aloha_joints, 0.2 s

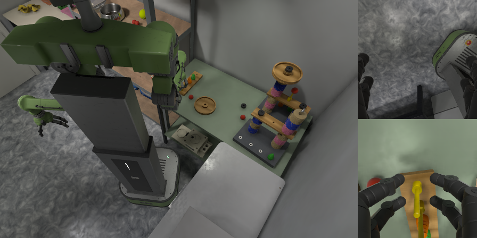R joints 1 -10 26 86 135 127 80, 436 -206 819, -1 0 -100, 60 80 0, 34, tips 19 -24 146, 18 25 147, -18 26 146, -18 -25 147. L joints 102 -18 29 95 130 135 148, 12 509 842, 0 0 -100, 51 -86 0, 126, tips 18 74 147, 18 -74 147, -18 -74 147, -18 74 147. Torso joints 777. Base. Camera -546 -357 1942, 53 9 -84, 12 -99 -3
[1.789, -0.312, 0.502, 1.658, 2.268, 2.348, 2.587, 1.00, 0.018, 0.074, 0.147, 0.018, -0.074, 0.147, -0.018, -0.074, 0.147, -0.018, 0.074, 0.147, 0.025, -0.179, 0.452, 1.498, 2.351, 2.222, 1.402, 0.27, 0.019, -0.024, 0.146, 0.018, 0.025, 0.147, -0.018, 0.026, 0.146, -0.018, -0.025, 0.147, 0.777, 0.000, 0.000, 0.000]

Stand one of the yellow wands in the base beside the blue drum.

[1.789, -0.312, 0.501, 1.658, 2.268, 2.347, 2.587, 1.00, 0.018, 0.074, 0.147, 0.018, -0.074, 0.147, -0.018, -0.074, 0.147, -0.018, 0.074, 0.147, 0.025, -0.153, 0.382, 1.469, 2.425, 2.099, 1.476, 0.19, 0.019, -0.021, 0.146, 0.018, 0.019, 0.146, -0.018, 0.020, 0.145, -0.018, -0.020, 0.146, 0.777, 0.000, 0.000, 0.000]
